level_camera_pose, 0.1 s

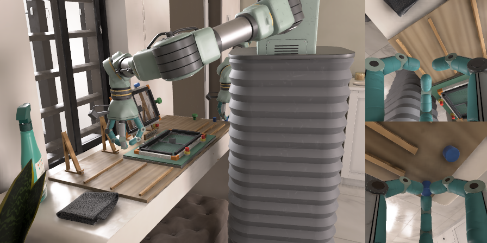R 201 473 1626, 0 100 0, 41 0 91, 12, tips 0 -14 132, 12 8 132, -12 7 132. L -184 361 976, 0 100 0, -90 0 44, 22, tips 0 19 133, 16 -10 133, -17 -10 133. Base. Camera 504, -1 28 96, 100 3 0
R550618656500600500541500591012t500500500i500500500m500500500 L454590494500600500410500544022t500500500i500500500m500500500 B500500500

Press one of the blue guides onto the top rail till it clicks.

R546612653500600500540500592009t500520484i474485473m526485472
